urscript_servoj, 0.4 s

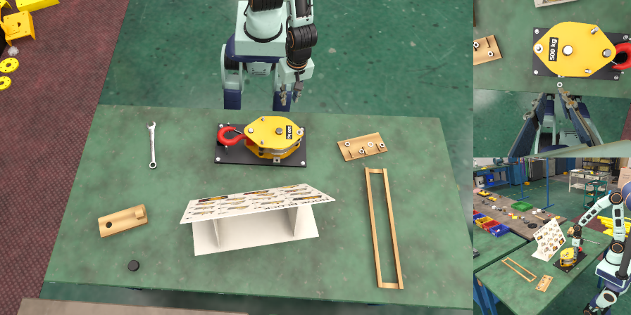R joints -14 7 5 137 0 36 1, 321 106 167, -1 1 -100, 33 -94 -1, 31. Torso joints 432. Base. Camera 1019 -14 1096, -44 -5 -90, -7 100 -2
servoj([-0.2520, 0.1216, 0.0932, 2.3937, -0.0050, 0.6296, 0.0113])
rq_move(198)
set_torso([0.432])
set_base([0.000, 0.000, 0.0000])

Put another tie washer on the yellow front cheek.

servoj([-0.2541, 0.1243, 0.0939, 2.3912, -0.0074, 0.6305, 0.0158])
set_base([-0.014, -0.030, 0.0013])
